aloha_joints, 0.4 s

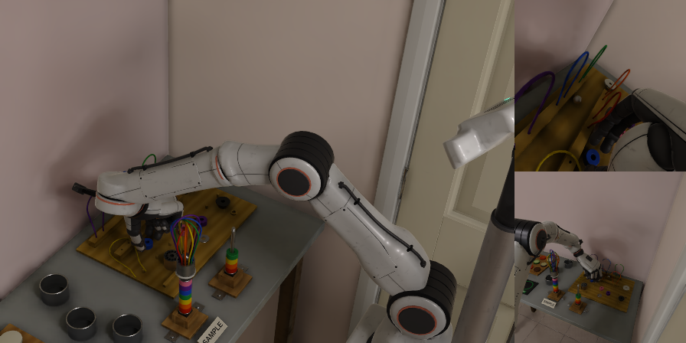R joints -11 41 81 -65 82 95, 715 -13 30, 3 -3 -100, 4 -100 3, 29, tips 21 41 177, 34 92 178, 9 91 177, -14 57 94, -30 55 85. Torso joints 510. Base. Camera -148 1135 1395, 36 -69 -63, -86 -50 6
[-0.200, 0.720, 1.410, -1.134, 1.434, 1.661, 0.21, 0.021, 0.041, 0.177, 0.034, 0.092, 0.178, 0.009, 0.091, 0.177, -0.014, 0.057, 0.094, -0.030, 0.055, 0.085, 0.510, 0.000, 0.000, 0.000]

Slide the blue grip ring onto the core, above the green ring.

[-0.202, 0.727, 1.416, -1.138, 1.424, 1.689, 0.18, 0.021, 0.045, 0.177, 0.034, 0.088, 0.178, 0.009, 0.089, 0.178, -0.014, 0.057, 0.094, -0.030, 0.055, 0.084, 0.510, 0.000, 0.000, 0.000]
